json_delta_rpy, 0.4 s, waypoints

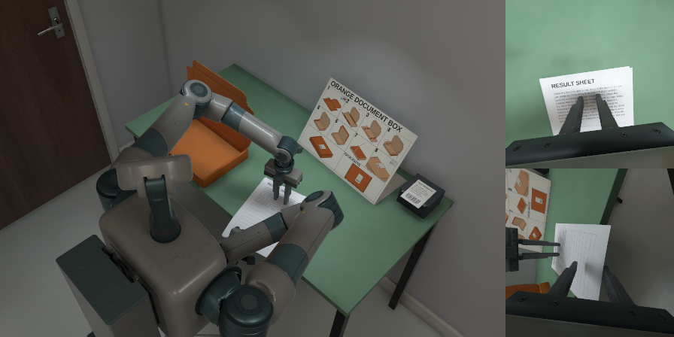R 418 97 809, 74 20 -64, -62 -17 -77, 60. L 623 151 814, 1 0 -100, 26 -97 0, 30. Base. Camera -255 -589 2223, 47 48 -74, 72 -69 1

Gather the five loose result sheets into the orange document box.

{"right": {"position": {"x": 3.3, "y": 0.6, "z": -0.2}, "rotation": {"roll": 0.0, "pitch": 0.0, "yaw": 0.2}}, "left": {"position": {"x": -0.6, "y": 2.3, "z": -4.1}, "rotation": {"roll": -0.2, "pitch": 0.5, "yaw": 0.3}}, "base": {"forward": -0.3, "left": -0.4, "turn_left": -0.1}}
